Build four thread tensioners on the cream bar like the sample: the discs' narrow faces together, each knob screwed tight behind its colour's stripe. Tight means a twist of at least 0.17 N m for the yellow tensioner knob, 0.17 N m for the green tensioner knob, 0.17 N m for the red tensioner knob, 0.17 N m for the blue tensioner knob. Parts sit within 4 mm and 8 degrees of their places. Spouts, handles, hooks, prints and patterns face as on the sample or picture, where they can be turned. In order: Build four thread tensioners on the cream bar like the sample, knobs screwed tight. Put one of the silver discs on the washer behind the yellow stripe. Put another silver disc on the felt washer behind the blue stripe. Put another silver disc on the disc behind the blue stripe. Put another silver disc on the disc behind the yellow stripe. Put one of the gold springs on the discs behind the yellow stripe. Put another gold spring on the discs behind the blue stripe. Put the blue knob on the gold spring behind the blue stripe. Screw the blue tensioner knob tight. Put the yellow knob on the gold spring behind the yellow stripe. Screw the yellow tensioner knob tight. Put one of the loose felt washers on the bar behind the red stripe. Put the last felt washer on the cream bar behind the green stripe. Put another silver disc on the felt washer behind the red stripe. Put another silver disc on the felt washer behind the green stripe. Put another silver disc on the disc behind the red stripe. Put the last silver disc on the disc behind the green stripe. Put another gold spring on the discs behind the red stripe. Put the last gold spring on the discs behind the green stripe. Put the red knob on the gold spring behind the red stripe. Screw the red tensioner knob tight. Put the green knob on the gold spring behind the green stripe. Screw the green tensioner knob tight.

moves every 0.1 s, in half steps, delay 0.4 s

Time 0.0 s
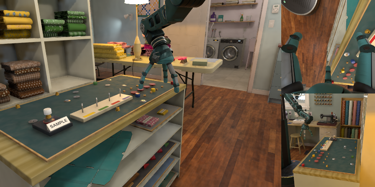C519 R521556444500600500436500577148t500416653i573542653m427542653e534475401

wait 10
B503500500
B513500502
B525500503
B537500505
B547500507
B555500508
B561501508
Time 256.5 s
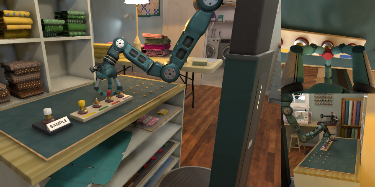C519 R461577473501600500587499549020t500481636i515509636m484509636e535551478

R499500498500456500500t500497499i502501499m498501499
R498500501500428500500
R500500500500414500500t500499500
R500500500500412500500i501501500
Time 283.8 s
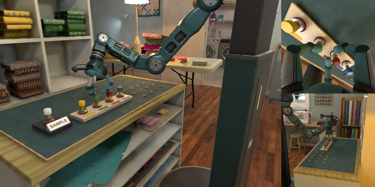C519 R451572464499600499534501594033t500474637i521512636m479512636e518541478

R504498502
R502490499502498499500
R495490484502486499500t500501501
R489494469500474500500t500501499
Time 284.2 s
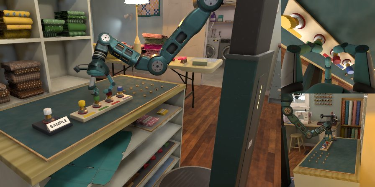C519 R452572464499600499534501594032t500475637i521512636m479512636e519541478

R487498461500468500500
R487502465500468500500
R491506479500468500500
R498512494500470500500
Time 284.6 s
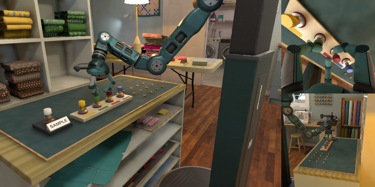C519 R452571463500600500530500595033t500474638i521512636m479512636e518540477

R500522500500478500500
R500526500500488500500t500503499i498499500m502499500
R500520500t500505499i496498500m504498500
R500512500t500505500
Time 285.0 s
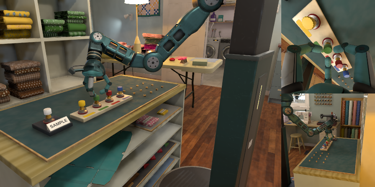C519 R450572456500600500506500600032t500475637i521512636m479512636e513536474

R500506500500506500500t500504500i496498500m504498500
R500502500500518500500t500503500i496498500m499500500
R501502502500552500500t500501499i497498498m503498498
R501502502500586500500t500505495i491495493m510494493
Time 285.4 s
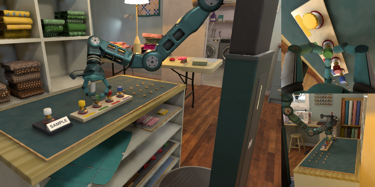C519 R450576456500600500495500600028t500478636i520511636m481511636e513536474

R500500500500602500500t500510493i486492489m516491489
R500498500500606500500i487493491
R499498498499600503500t500507496i490494493m511493493
R499498498499590503500t500506496i492495494m509494494
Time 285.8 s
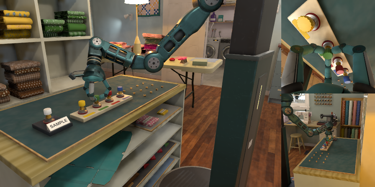C519 R450577456500600501514499599023t500481637i516509637m482510636e515538474

R499498498501560502500t500502499i497498498m503498498
R499498498500528500500t500499500i501500500m499500500
R499498498500504500500t500498500i501501500
R500498500500486500500t500498500i501501500m499501500
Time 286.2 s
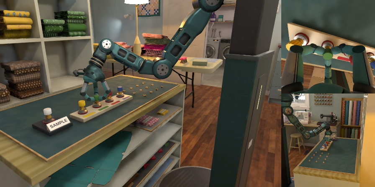C519 R450577456501600500579499562021t500481636i516509635m483510636e524545472

R500500500502450499500t500498499i501501499m499501499
R500500500502416499500t500499500
R500500500499402498500t500499500
R500502500497398499500
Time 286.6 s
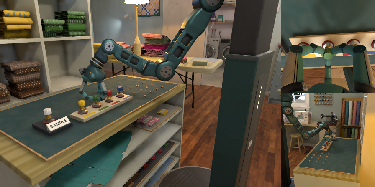C519 R450577456500600500592500538024t500480636i517510636m482510636e526546470

R498500501498398501500
R498498501500406500500t500502501i499499501m501499501
R500498500499436498500t500505501i497498501m503498501
R500500500499470498500
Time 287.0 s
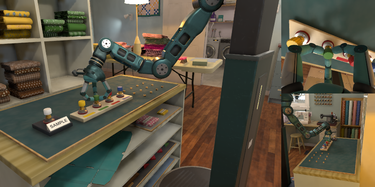C519 R450577456500600501560499580027t500478636i518511635m481511635e522543473

R500500500500496500500t500501500i500500501m504498500
R501500502500516500500t500503497i494497496m506497496
R501502502500552500500t500508494i488493491m512493491
R500502500502588499500t500511492i485491488m514492488
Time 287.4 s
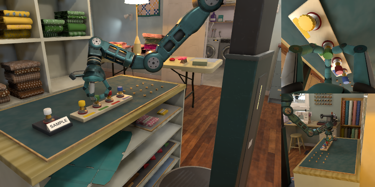C519 R450577456500600500499500600024t500480636i518510636m482511636e513537474

R500500500500604500500m514492490
R500498500501606502500t500512492i484491488m515491488
R500498500501602502500m515491489
R500498500501592502500t500509494i487493491m512493492
